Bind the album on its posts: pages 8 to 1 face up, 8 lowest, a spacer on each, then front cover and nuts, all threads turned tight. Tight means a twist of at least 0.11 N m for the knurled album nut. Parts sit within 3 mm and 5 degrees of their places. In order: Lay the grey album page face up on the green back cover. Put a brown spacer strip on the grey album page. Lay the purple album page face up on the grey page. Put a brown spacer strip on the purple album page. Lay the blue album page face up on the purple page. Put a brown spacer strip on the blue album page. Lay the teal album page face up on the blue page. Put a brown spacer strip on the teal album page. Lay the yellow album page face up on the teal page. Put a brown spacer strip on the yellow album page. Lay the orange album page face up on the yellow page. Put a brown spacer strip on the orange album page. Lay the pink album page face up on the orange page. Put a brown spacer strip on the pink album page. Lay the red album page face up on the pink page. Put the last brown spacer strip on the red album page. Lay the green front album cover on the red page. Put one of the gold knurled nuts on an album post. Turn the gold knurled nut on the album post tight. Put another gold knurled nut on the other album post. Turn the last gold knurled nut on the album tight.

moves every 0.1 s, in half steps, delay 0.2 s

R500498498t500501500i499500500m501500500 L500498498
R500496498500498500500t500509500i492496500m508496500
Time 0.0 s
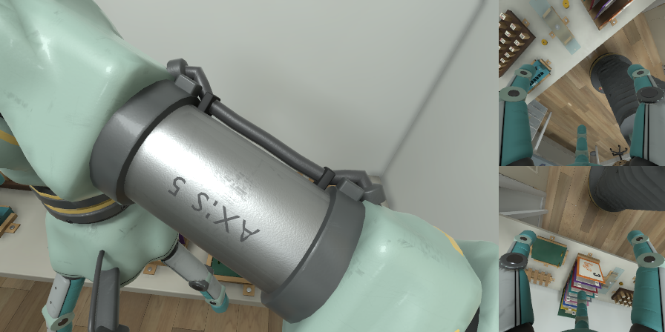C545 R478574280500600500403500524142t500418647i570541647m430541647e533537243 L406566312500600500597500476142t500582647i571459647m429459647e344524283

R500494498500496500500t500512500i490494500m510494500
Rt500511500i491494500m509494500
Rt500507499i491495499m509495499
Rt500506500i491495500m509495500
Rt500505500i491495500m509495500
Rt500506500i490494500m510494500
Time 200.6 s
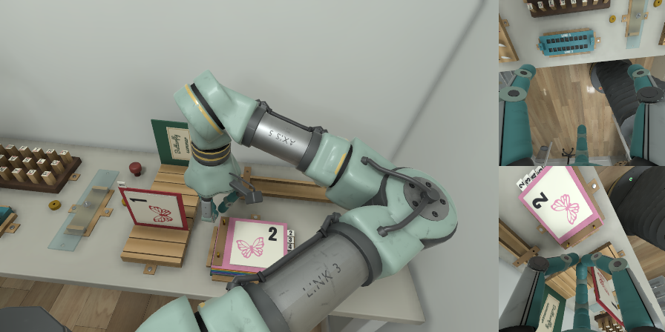C545 R490609330500600500409500459010t500484645i510505644m490506645e551567300 L349566322500600500594500533142t500582647i571459647m429459647e312524264

R486436503500450500500e481470523
R474450503500450498500
R458466504500450498500
R444480504500450500500
R432490505500450500500
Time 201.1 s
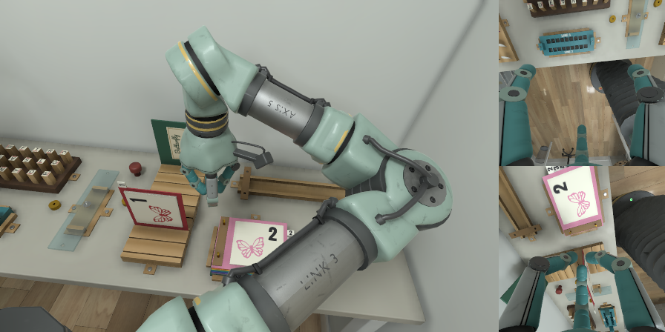C545 R488598331500600500427500431016t500484646i514508646m486508646e548562304 L349566322500600500594500533142t500582647i571459647m429459647e312524264

R428496507500450500500
R424498507502450500500
R424498507502450500500
R424500507500450500500
R424500507500450500500
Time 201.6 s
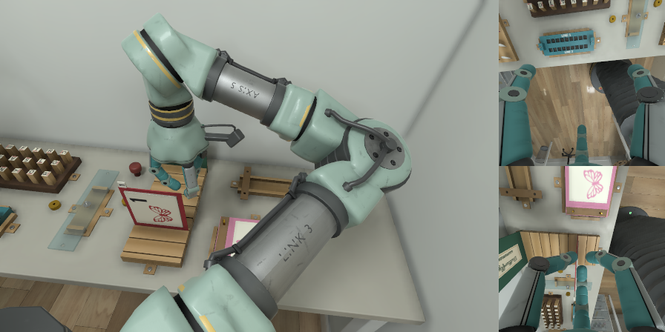C545 R474597333500600500454500411017t500483646i514508646m486508647e538560315 L349566322500600500594500533142t500582647i571459647m429459647e312524264

R424500507500450500500
R426500505500452500500
R442502505500462500500
R460506502500474502500
R478506501500486502500
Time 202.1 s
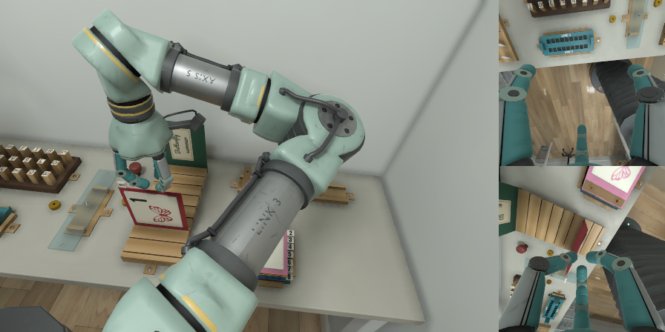C545 R460597335501600500485500401017t500483646i514508646m486508647e526558324 L349566322500600500594500533142t500582647i571459647m429459647e312524264

hold
hold
hold
hold
hold
hold
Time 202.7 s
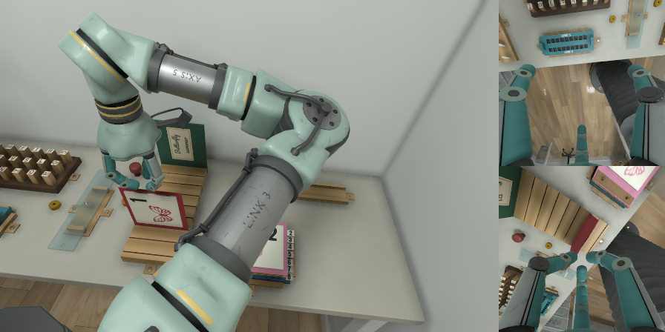C545 R457598336500600500491500400017t500483646i514508646m486508647e524558325 L349566322500600500594500533142t500582647i571459647m429459647e312524264

R500506498
R500516498
R500530498
R500538498
R500544498
R500542498
R500536496
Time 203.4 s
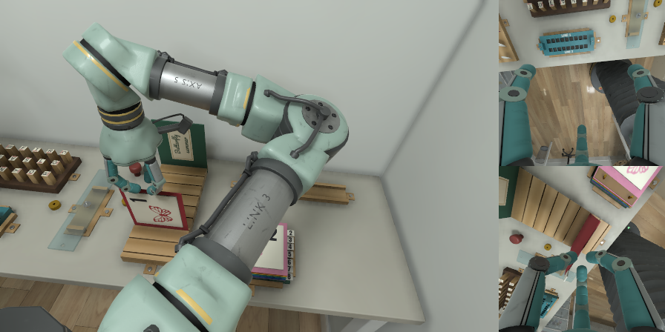C545 R457603336500600500491500400017t500483646i514508646m486508647e525562325 L349566322500600500594500533142t500582647i571459647m429459647e312524264

R500526496
hold
R500506498
hold
hold
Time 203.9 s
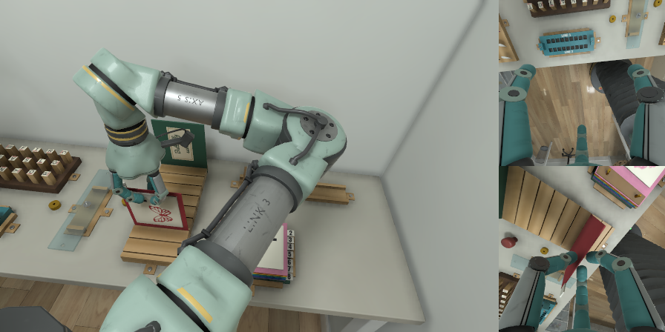C545 R457609336500600500491500400017t500483646i514508646m486508647e525565325 L349566322500600500594500533142t500582647i571459647m429459647e312524264

hold
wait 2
Rt500504500i496498500m504498500
hold
Rt500504500i496497500m505497500
Rt500504500i496497500m505497500
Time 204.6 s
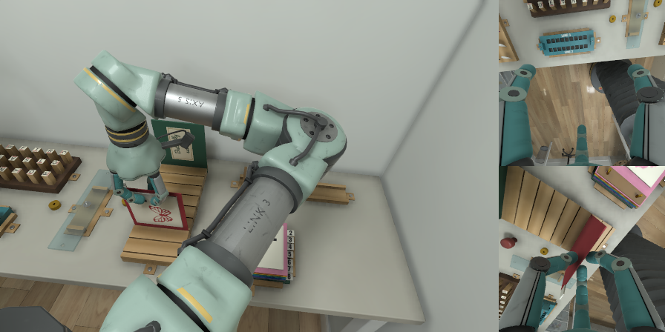C545 R457610336500600500491500400012t500486646i512507647m488507647e525565325 L349566322500600500594500533142t500582647i571459647m429459647e312524264

Rt500499500i496497500m505497500
Rt500499500i500500499m505497500
Rt500502499i498499499m502498499
Rt500513494i486492491m514491490
Rt500523487i474485480m526485478
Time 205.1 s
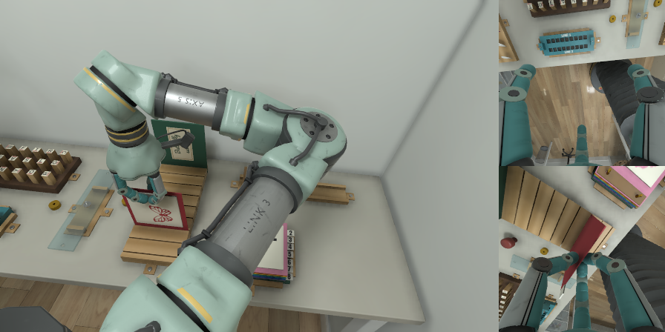C545 R457610336500600500491500400006t500486647i509505646m493505648e525565325 L349566322500600500594500533142t500582647i571459647m429459647e312524264

Rt500529481i468481470m532481468
R500488496m531481469
R500472496
R502446496
R506420498502500502500
R530412495502500508500
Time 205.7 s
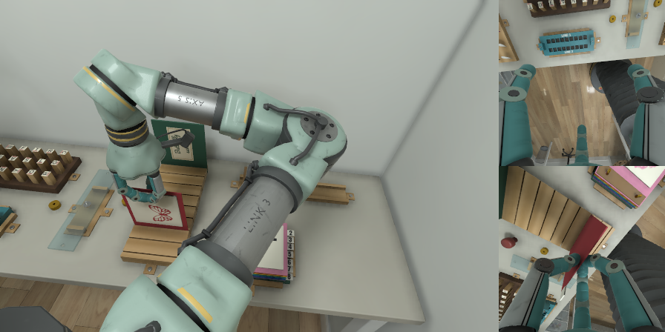C545 R457608336500600500491500400000t500490646i505504645m495504646e525563325 L349566322500600500594500533142t500582647i571459647m429459647e312524264

R570424493501500518500
R610446489501500528500
R636464488501500534500
R648474486504500538500
R650478485504500538500
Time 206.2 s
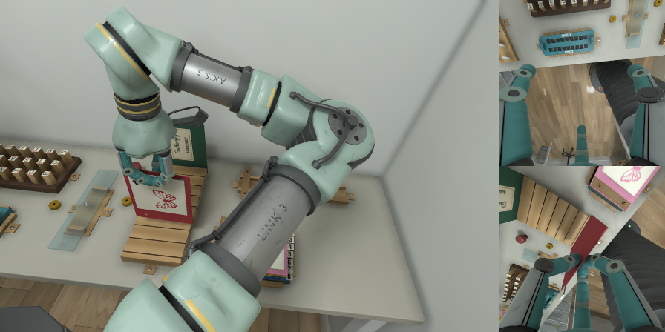C545 R468594335490600501491500400000t500490646i505504645m495504646e540560313 L349566322500600500594500533142t500582647i571459647m429459647e312524264

R650480485504500540500
R648480486504500538500
R638484488500504538500
R618490491489512534500
R590500496481520531500
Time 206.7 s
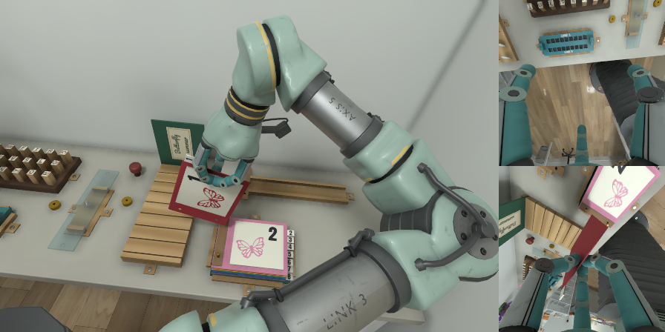C545 R496591333464593502491499400000t500490646i505504645m495504646e561565281 L349566322500600500594500533142t500582647i571459647m429459647e312524264

R562506501473526527500
R544510502467530523500
R534510503465530524500
R530510503465530522500
R530510503465530522500
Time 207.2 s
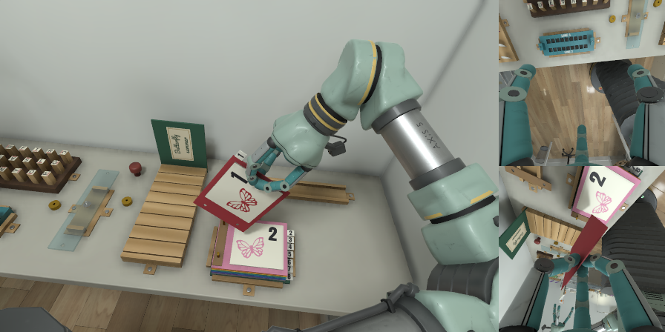C545 R511591332446584496479482404000t500490646i505504645m495504646e564566272 L349566322500600500594500533142t500582647i571459647m429459647e312524264

R530512503465530522500
R530512503465530522500
R530512503465530522500
R530514503465530522500
R528516501465530522500
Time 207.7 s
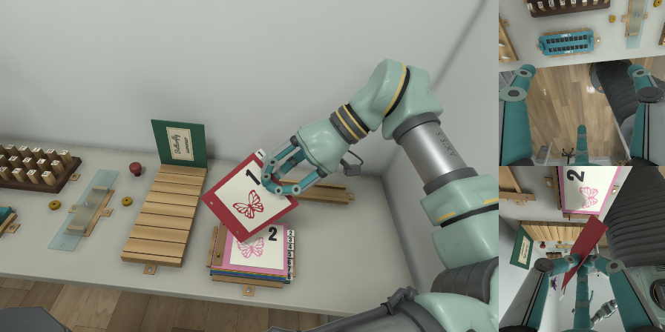C545 R517593333432573490465456417000t500490646i505504645m495504646e565566270 L349566322500600500594500533142t500582647i571459647m429459647e312524264

R526518497465530522500
R522524495465530522500
R520528491465530522500
R515536487465530522500e503510486 Le502500504
R511540483465530522500
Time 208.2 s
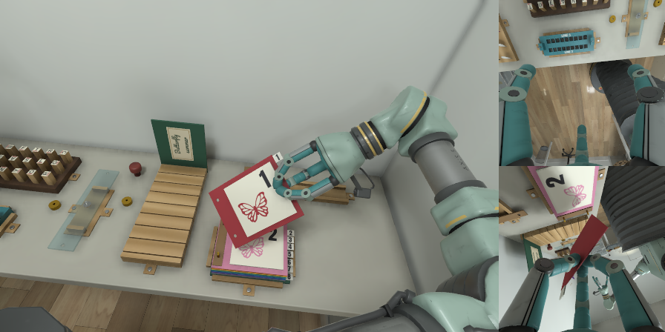C545 R522597333420559489459433438000t500490646i505504645m495504646e565566269 L349566322500600500594500533142t500582647i571459647m429459647e312524264

R507544482465530522500
R507546480465530522500
R505548480465530522500
R505548478465530522500
R507550478465530522500
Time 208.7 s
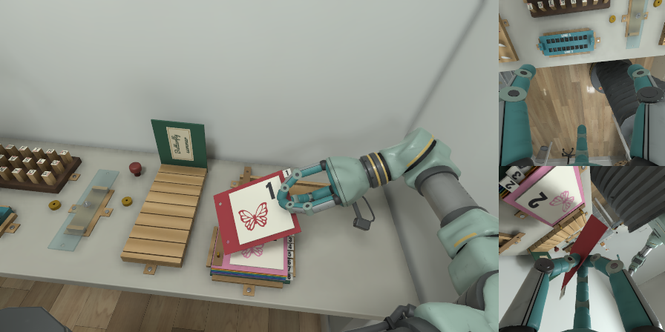C545 R524605331410544494461415465000t500490646i505504645m495504646e566568265 L349566322500600500594500533142t500582647i571459647m429459647e312524264

R507550478465530522500
R505550480469528519500
R505552482471526517500
R503546486479520513500
R502536490
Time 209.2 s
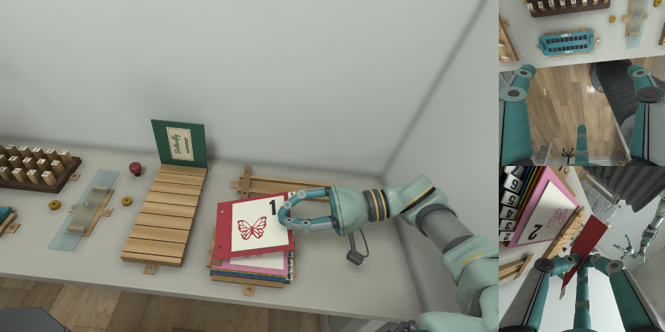C545 R525615327405530504470405493000t500490646i505504645m495504646e566568262 L349566322500600500594500533142t500582647i571459647m429459647e312524264

R500522494e496510506
R498510496
hold
hold
hold
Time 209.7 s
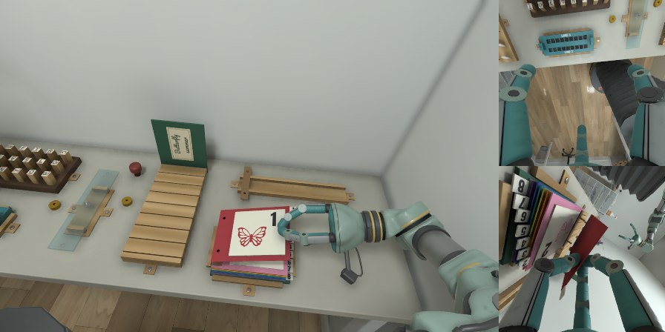C545 R525621326404526508474403502000t500490646i505504645m495504646e566570263 L349566322500600500594500533142t500582647i571459647m429459647e312524264

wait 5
R498500500
R498502500
R498506500
R500510498
R500512498
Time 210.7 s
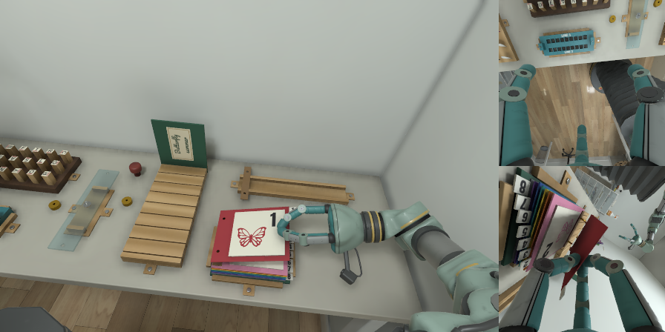C545 R525622327404526508474403502000t500490646i505504645m495504646e566570263 L349566322500600500594500533142t500582647i571459647m429459647e312524264

R500512498
R500512498
R500512498
hold
hold
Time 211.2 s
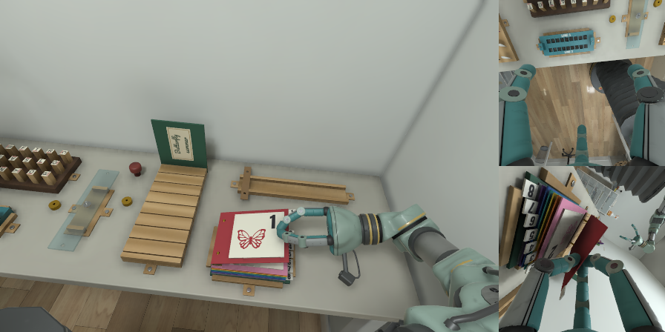C545 R525625327404526508474403502000t500490646i505504645m495504646e566570265 L349566322500600500594500533142t500582647i571459647m429459647e312524264

hold
hold
Rt500510493i487491491m515490489
Rt500490497i504501502m497501501
hold
Rt500490497
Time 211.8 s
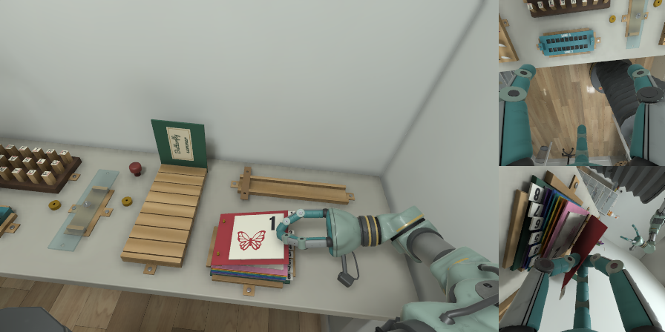C545 R525626327404526508474403502001t500488646i505504645m494504646e566570266 L349566322500600500594500533142t500582647i571459647m429459647e312524264

Rt500486499
Rt500484502
Rt500490503
hold
Rt500500501
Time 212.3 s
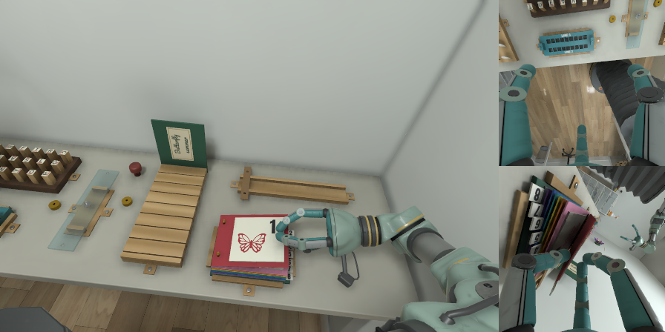C545 R526626327404526508474403502019t500467644i509505647m492505647e566570266 L349566322500600500594500533142t500582647i571459647m429459647e312524264

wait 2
R508496496500500492500t500501500
R518496495499500482500
R532496495497500470500
R538494498496500458500
R530484507496500452500
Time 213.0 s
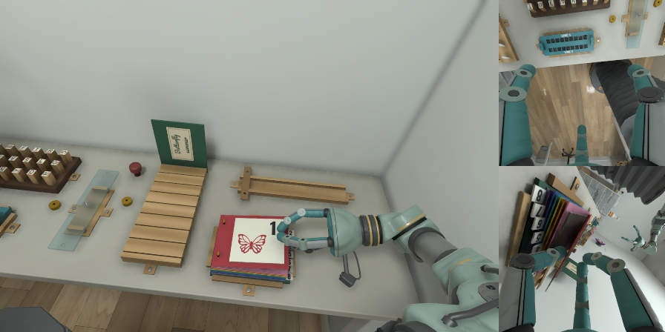C545 R527626327405531508469405502020t500466645i509505647m492505647e566569264 L349566322500600500594500533142t500582647i571459647m429459647e312524264

R517474517496500448500
R501466528498500446500t500499501
R490466538498500446500
R474476553498500446500t500499501e495490528
R461488570498502448500e490500554
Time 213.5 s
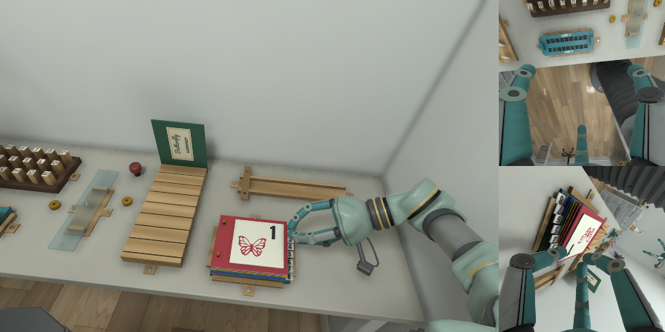C545 R532624329420559506441420505020t500465646i509505647m492505647e566565260 L349566322500600500594500533142t500582647i571459647m429459647e312524264

R444500587498502448500e484510583
R434510597498502448500e475518605
R426514603498500446500
R425518605498500446500
R425518605498502446500
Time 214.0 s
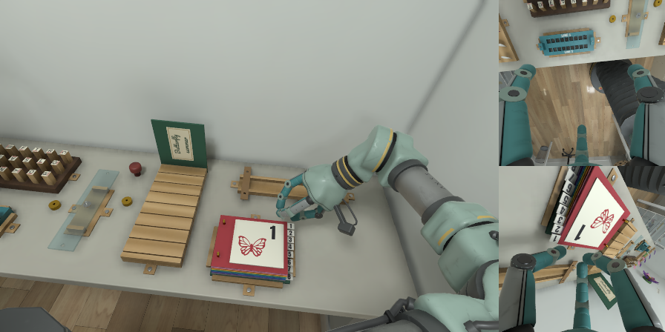C545 R524624344446584504416446507021t500465647i509505647m492505647e563566274 L349566322500600500594500533142t500582647i571459647m429459647e312524264

R425518605498502446500
R425518605498502446500
R426518603498502448500e398516645
R434524593498502452500
R445530576498500460500
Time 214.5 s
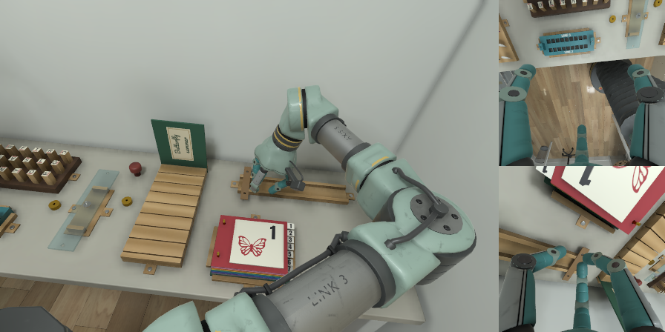C545 R511629365479598501403479508021t500465647i509505647m492505647e550572302 L349566322500600500594500533142t500582647i571459647m429459647e312524264

R464528548501500474500
R481524523501500486500
R494514506
hold
hold
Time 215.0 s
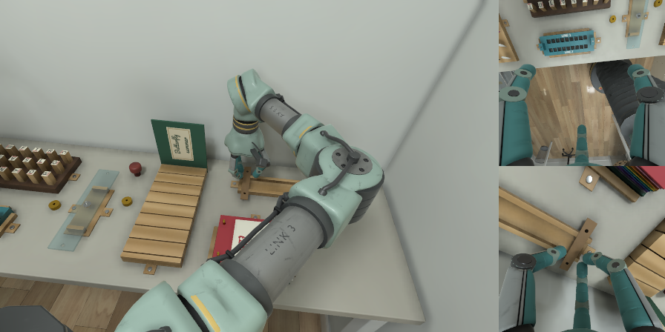C545 R503635377500600500400500509021t500465647i509505647m492505647e538573315 L349566322500600500594500533142t500582647i571459647m429459647e312524264

R498498498
hold
hold
hold
hold
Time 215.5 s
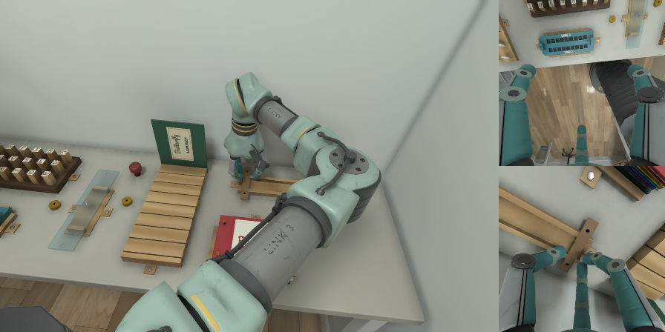C545 R503635378500600500400500509021t500465647i509505647m492505647e538573316 L349566322500600500594500533142t500582647i571459647m429459647e312524264

R498504496
R496512498
R496520498500498500500
R496524498
R496524496
R498522496
